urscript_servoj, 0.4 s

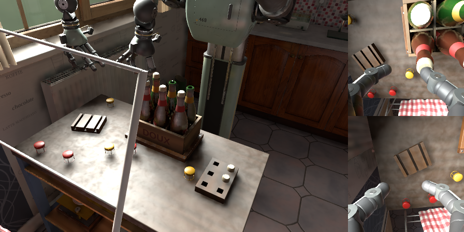R joints 127 51 -133 89 -76 25 32, 553 -402 270, 0 5 -100, -1 100 5, 45, tips 0 -32 145, 23 103 129, 0 31 146, -23 102 129. L joints 116 -6 -108 80 -65 31 80, 501 -137 283, -2 -13 -99, 19 97 -13, 40, tips 0 30 144, 23 -96 135, 0 -28 146, -23 -103 129. Torso joints 731. Base. Camera 1217 378 702, -73 -37 -57, -48 87 5
servoj([2.2101, 0.8860, -2.3171, 1.5578, -1.3247, 0.4288, 0.5664]) # right
rq_move(164) # right
set_thumb([0.000, -0.032, 0.145]) # right
set_index([0.023, 0.103, 0.129]) # right
set_middle([0.000, 0.031, 0.146]) # right
set_ring([-0.023, 0.102, 0.129]) # right
servoj([2.0250, -0.1110, -1.8932, 1.3951, -1.1328, 0.5346, 1.3904]) # left
rq_move(174) # left
set_thumb([0.000, 0.030, 0.144]) # left
set_index([0.023, -0.096, 0.135]) # left
set_middle([0.000, -0.028, 0.146]) # left
set_ring([-0.023, -0.103, 0.129]) # left
set_torso([0.731])
set_base([0.000, 0.000, 0.0000])

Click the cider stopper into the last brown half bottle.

servoj([2.2058, 0.8808, -2.3185, 1.5471, -1.3235, 0.4333, 0.5609]) # right
rq_move(162) # right
set_thumb([0.000, -0.033, 0.145]) # right
set_index([0.023, 0.103, 0.128]) # right
servoj([2.0013, -0.1141, -1.9036, 1.3915, -1.1195, 0.5186, 1.3878]) # left
rq_move(171) # left
set_thumb([0.000, 0.031, 0.145]) # left
set_index([0.023, -0.100, 0.131]) # left
set_ring([-0.023, -0.102, 0.130]) # left
set_base([0.000, 0.000, -0.0005])
